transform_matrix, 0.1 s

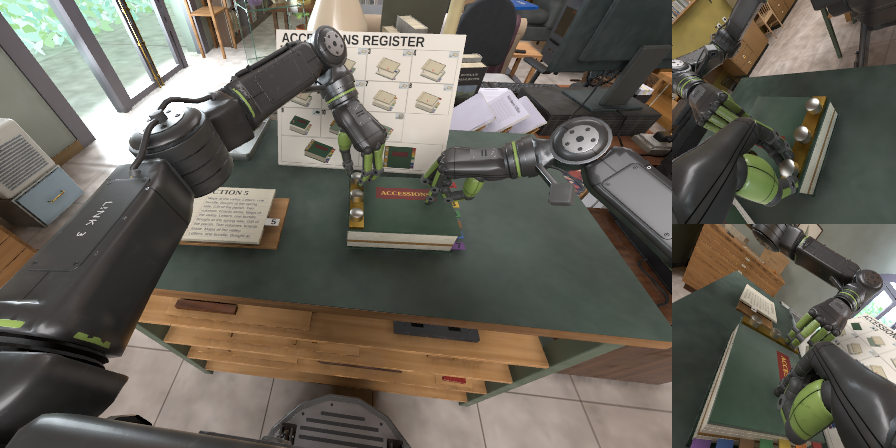R 497 -130 69, 7 35 -93, 19 92 36, 0, tips 21 44 80, 17 49 125, 6 44 75, -10 40 66, -20 34 61. L 541 18 81, 0 0 -100, 60 80 0, 19, tips 15 -30 125, 24 -64 126, 6 -65 125, -10 -40 66, -21 -39 60. Base. Head 7 49. Camera 98 8 430, 65 8 -75, 12 -99 0
right matrix: -0.980 0.187 0.072 0.497 0.200 0.916 0.348 -0.130 0.000 0.355 -0.935 0.069; gripper: 0.000; thumb: 0.021 0.044 0.080; index: 0.017 0.049 0.125; middle: 0.006 0.044 0.075; ring: -0.010 0.040 0.066; little: -0.020 0.034 0.061
left matrix: -0.798 0.603 0.004 0.541 0.603 0.798 0.000 0.018 -0.003 0.002 -1.000 0.081; gripper: 0.019; thumb: 0.015 -0.030 0.125; index: 0.024 -0.064 0.126; middle: 0.006 -0.065 0.125; ring: -0.010 -0.040 0.066; little: -0.021 -0.039 0.060
base: 0.000 0.000 0.000
head: 0.120 0.852

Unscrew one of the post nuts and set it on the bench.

right matrix: -0.980 0.188 0.063 0.497 0.198 0.922 0.332 -0.131 0.004 0.338 -0.941 0.057; index: 0.017 0.048 0.125; middle: 0.006 0.043 0.074
left matrix: -0.920 0.392 0.003 0.541 0.392 0.920 0.002 0.019 -0.002 0.003 -1.000 0.080; gripper: 0.002; thumb: 0.017 -0.048 0.118; index: 0.022 -0.054 0.122; middle: 0.006 -0.055 0.121; ring: -0.010 -0.040 0.063; little: -0.021 -0.039 0.058
